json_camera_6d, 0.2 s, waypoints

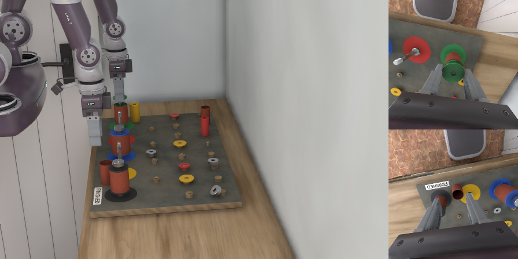R -253 18 1594, 2 92 39, -10 -39 92, 52. L -238 -110 1978, 3 92 40, -10 -39 91, 45. Base. Camera 798, -2 -92 -39
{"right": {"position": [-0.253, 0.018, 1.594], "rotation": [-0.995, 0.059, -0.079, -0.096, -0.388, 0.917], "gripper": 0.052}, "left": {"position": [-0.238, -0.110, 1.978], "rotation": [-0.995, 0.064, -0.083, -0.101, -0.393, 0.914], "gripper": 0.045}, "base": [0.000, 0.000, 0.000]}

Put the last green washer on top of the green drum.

{"right": {"position": [-0.253, 0.017, 1.594], "rotation": [-0.995, 0.059, -0.079, -0.096, -0.388, 0.917], "gripper": 0.052}, "left": {"position": [-0.238, -0.104, 1.980], "rotation": [-0.995, 0.065, -0.082, -0.101, -0.393, 0.914], "gripper": 0.040}, "base": [0.000, 0.000, 0.000]}
